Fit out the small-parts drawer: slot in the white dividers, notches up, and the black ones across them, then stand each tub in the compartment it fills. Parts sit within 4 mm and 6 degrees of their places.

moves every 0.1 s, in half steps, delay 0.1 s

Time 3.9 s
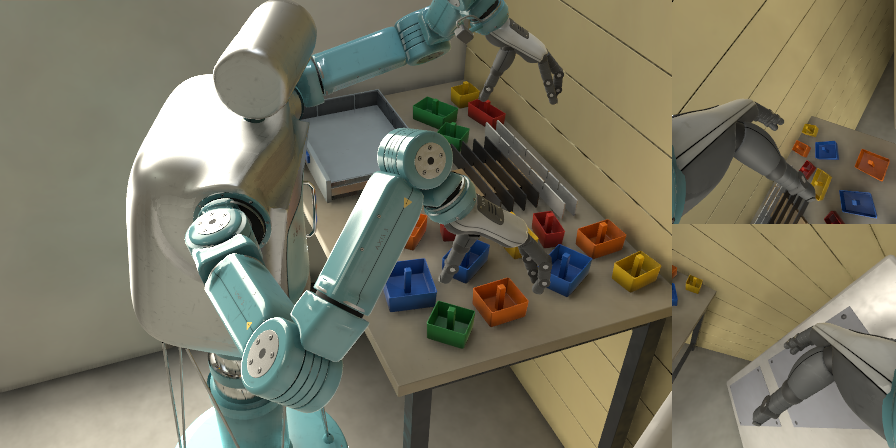C539 R544673436501600500599499489096t515488623i521606624m504606625e480672400 L573667545501600500401501511096t515512623i521394624m504394625e536666603

R500456500e502462508 L500456500e490462492
R502458500e502462508 L500456500e490462492
R502458500e502462508 L502458500e490462492
R502456500e504462509 L502458500e490460492
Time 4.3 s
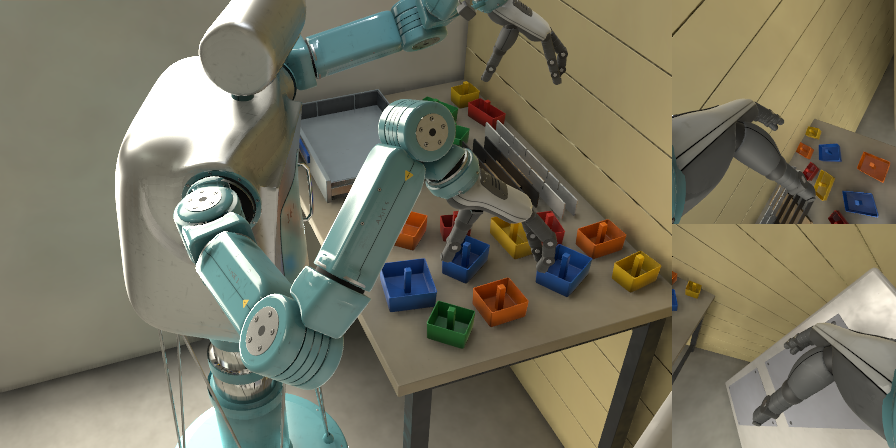C539 R544663436501600500599499489096t515488623i521606624m504606625e480664401 L573658545501600500401501511096t515512623i521394624m504394625e534658601

R502460502e506466509 L502460500e492464492
R502468500500500502500e503472505 L502468500500500500500e491468496
R502480500e503482505 L502482500e496478499
Re507500505
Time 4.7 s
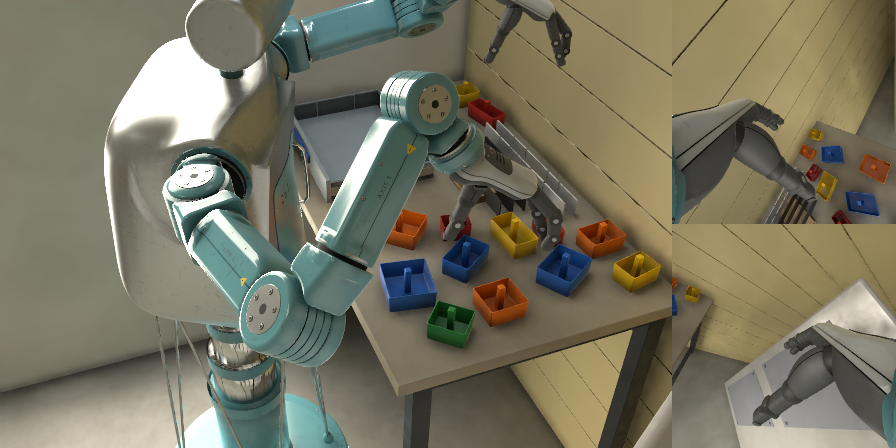C539 R544655436500600500599500489096t515488623i521606624m504606625e481656403 L573650545500600500401500511096t515512623i521394624m504394625e532650600

R502500500
L502498500
hold
hold
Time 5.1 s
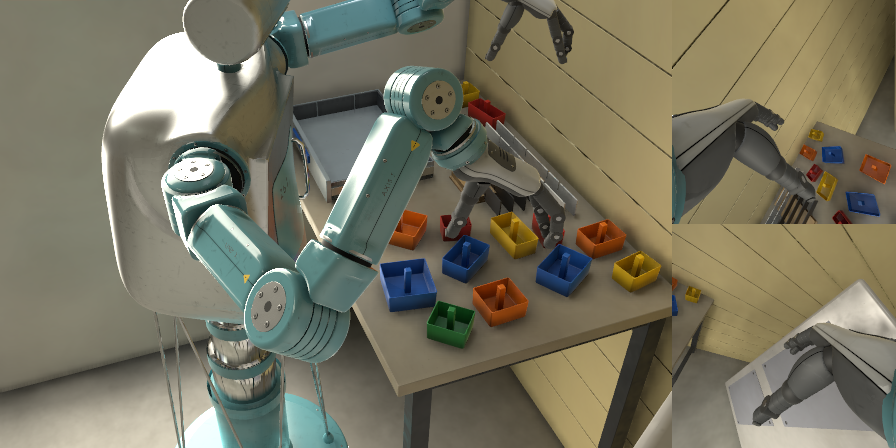C539 R545654436500600500599500489096t515488623i521606624m504606625e482656404 L574649545500600500401500511096t515512623i521394624m504394625e532649600

R506506507500498498500 L502506508t500498501i500502501m500503500
R515516513501494496500e493502495 L506518519500498502500t500492501i500508501m500508500e495506526
R530532524503486493500e488508492 L512538536500494502500t500489501i500511501m500512500e492510547
R540546534504480489500e493520495 L515552550500492500500t500488500i500512500m500512500e486516569
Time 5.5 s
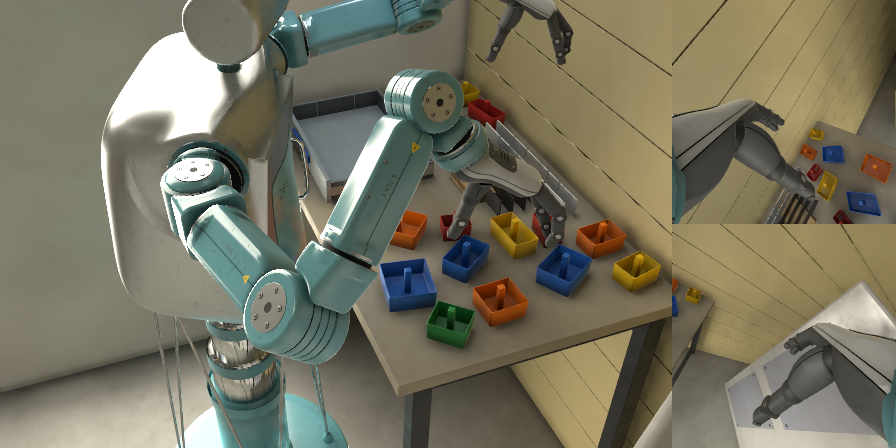C539 R546656437501600500600499491096t515488623i521606624m504606625e482657403 L574651547500600500401500510096t515509624i521398625m504397625e531650602

R548560543505476487500e502538498 L520566561500492500500t500488500i500511500m500512500e476514579
R550568548507476484500e504548501 L521572567500492500500t500488500i500511500m500512500e469512585
R547570553509474484500 L521574569500490500500t500486500i500512500m500512500e471522574
R541572556510474481500 L521576569498490500500t500488500i500511500m500512500e473538563
